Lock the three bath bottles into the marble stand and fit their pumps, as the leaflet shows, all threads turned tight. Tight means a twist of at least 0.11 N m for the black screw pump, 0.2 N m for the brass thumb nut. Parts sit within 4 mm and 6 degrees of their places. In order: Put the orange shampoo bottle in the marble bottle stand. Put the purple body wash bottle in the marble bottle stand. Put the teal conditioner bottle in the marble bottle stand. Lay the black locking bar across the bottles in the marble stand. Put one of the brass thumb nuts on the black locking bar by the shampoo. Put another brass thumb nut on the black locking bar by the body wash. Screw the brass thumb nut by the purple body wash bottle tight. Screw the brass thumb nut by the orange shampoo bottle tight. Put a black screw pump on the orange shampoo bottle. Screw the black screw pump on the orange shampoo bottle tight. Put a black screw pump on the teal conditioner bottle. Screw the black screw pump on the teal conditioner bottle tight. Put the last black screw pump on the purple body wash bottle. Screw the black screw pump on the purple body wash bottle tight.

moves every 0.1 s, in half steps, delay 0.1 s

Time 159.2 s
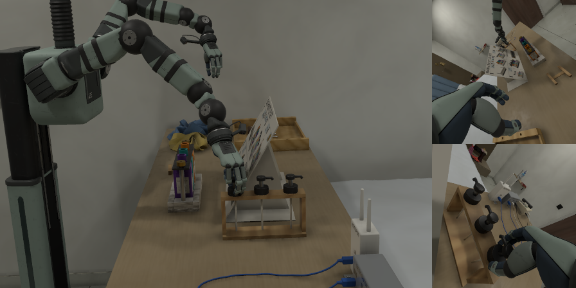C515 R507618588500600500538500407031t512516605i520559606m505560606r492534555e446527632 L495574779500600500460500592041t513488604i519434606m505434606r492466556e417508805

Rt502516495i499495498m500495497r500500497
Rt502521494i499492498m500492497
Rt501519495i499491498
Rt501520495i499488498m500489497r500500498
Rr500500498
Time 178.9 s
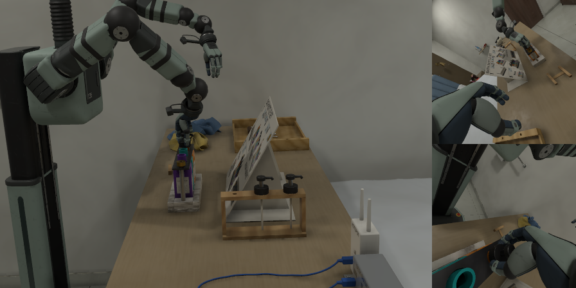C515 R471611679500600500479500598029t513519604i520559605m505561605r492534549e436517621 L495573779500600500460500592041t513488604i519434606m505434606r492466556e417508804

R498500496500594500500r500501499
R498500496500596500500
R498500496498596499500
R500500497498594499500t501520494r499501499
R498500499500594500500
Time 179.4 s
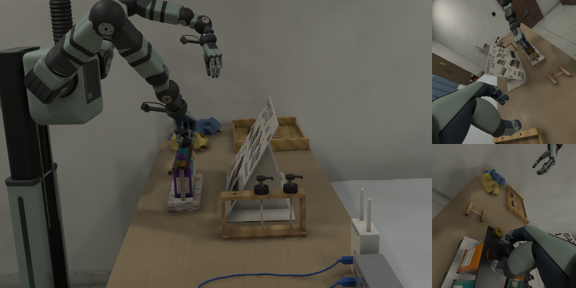C515 R471611679500600500561500580029t514519604i520559605m505561605r492535548e431511619 L495574779500600500460500592041t513488604i519434606m505434606r492466556e417508804

R498500499500594500500e514474577
R498500499500592500500e525492580
R497500500500588500500e532506584
R497500500500588500500e526504607
R497500500500590500500
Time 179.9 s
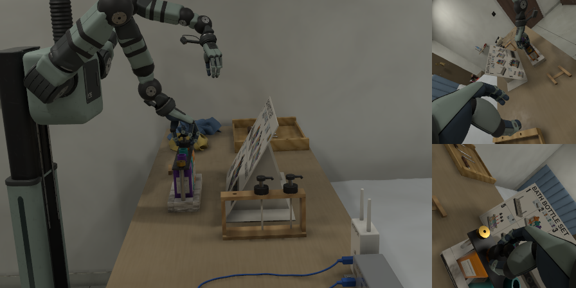C515 R471611679500600500600500509028t514519604i520559605m505561605r491536547e436509641 L495574779500600500460500592041t513488604i519434606m505434606r492466556e418508804

R496500499500582500500
R496500499500566500500
R497500497500542500500
hold
hold
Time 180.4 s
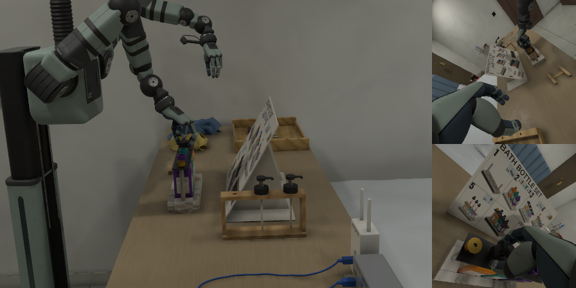C515 R471612679500600500589500454028t514519604i520559605m505561605r491536547e436509658 L495574780500600499460500592041t513488604i519434606m505434606r492466556e417508804

hold
Rt500517495i499492498m500490497
Rt500507498i499496499m500496499
Rt500499500i500501500m499500500
Rm500501500
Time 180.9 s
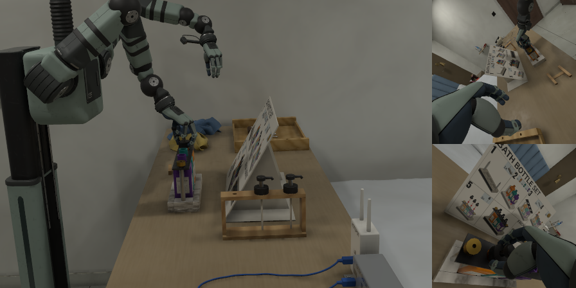C515 R471612679500600500589500454030t513518604i520560605m505561605r491536547e436509659 L495574779500600500460500592041t513488604i519434606m505434606r492466556e417508804

Ri500501500m500501500
Rt501500500i500501500m500501500
Rt500498500i500502500m500502500
Rt500494500i500506500m500506500r500499502
R497498497t499493500i499509500m500507500r500499504
Ri499507500m500504500r500499504
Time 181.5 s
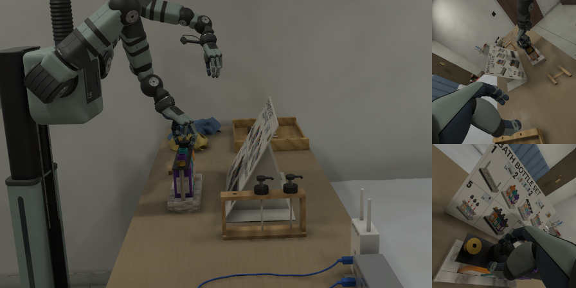C515 R471612679500600500589500454042t514512604i520567605m505568605r491535549e436509658 L495574779500600500460500592041t513488604i519434606m505434606r492466556e417508804

Ri500502500r501499505
Rr501499504
R498498499r500500503
R498488499r500500502
R500474500
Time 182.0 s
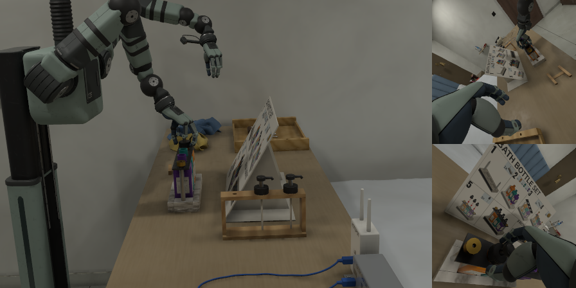C515 R471611679500600500589500454047t513510604i520569605m505569605r492534555e436509658 L495574779500600500460500592041t513488604i519434606m505434606r492466556e417508804

R500460500
R498452499500496500500
R498456499500484500500
R498466499501470498500
R500480497501444498500e491492423
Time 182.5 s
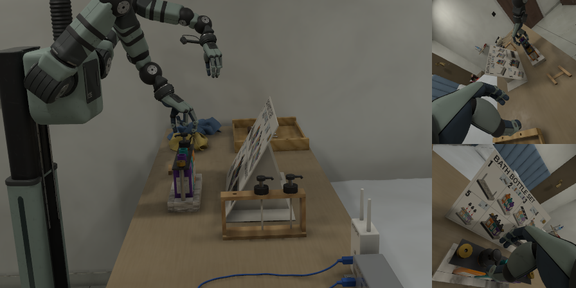C515 R471601680500600500594500465047t513510604i520569605m505569605r492534555e430502651 L495574779500600499460500592041t513488604i519434606m505434606r492466556e417508804

R498492496500418500500e497508384
R498500496500406500500e493520367
R499500494500404500500e476512387
R498498496500404497500e473518400
R496496499500404497500
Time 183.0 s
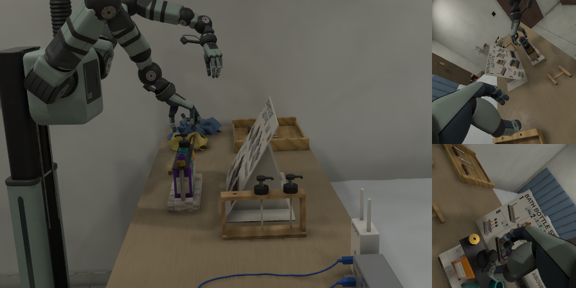C515 R471600679500600499590500544047t513510604i520569605m505569605r492534555e426504622 L495573779500600500460500592041t513488604i519434606m505434606r492466556e417508804

R496500499500404500500
R500500497500400500500
R498500496500398500500
R497500497501398498500
R496500499501398498500
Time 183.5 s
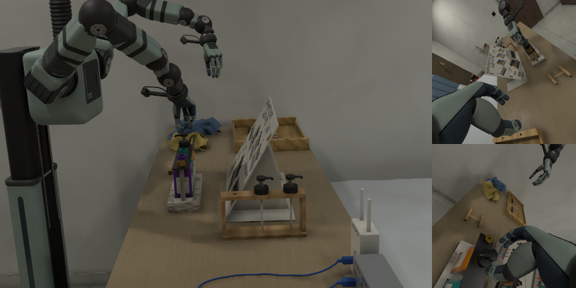C515 R471600679500600500522500598047t513510604i520569605m505569605r492534555e427513611 L495574779500600500460500592041t513488604i519434606m505434606r492466556e417508804

R496500499500398500500
R496500499500400500500
R496500499500400500500
R496506499500418500500
R496518499500448500500
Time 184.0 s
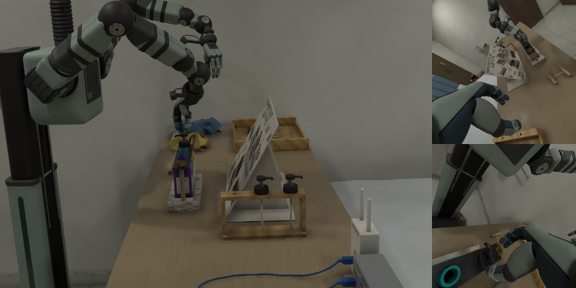C515 R471600679500600500439500579047t513510604i520569605m505569605r492534555e437515627 L495574779500600500460500592041t513488604i519434606m505434606r492466556e417508804

R494534498500476500500
R495544496
R497542495
R497536497
R497524500
